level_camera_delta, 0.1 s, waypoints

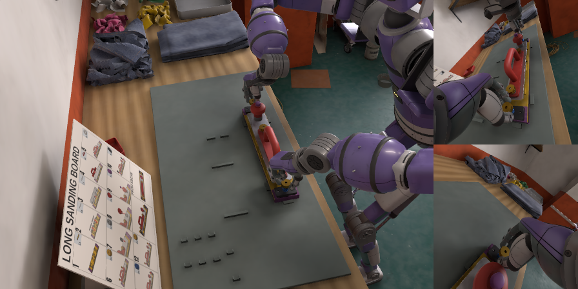R 64 850 1074, 0 100 0, -40 0 92, 20, tips 15 28 124, 24 63 125, 6 63 126, -10 43 56. L 131 848 715, 0 100 0, 69 0 -72, 20, tips 15 -28 124, 24 -63 125, 5 -63 126, -10 -44 55. Base. Camera 915, -5 70 72, 100 7 0

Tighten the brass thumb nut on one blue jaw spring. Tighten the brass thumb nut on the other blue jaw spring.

R501501499499489500501t500501500i500500500m500501500r500500500 L500501500500489500501t500499500i500499500m500499500r500501500 B499500500
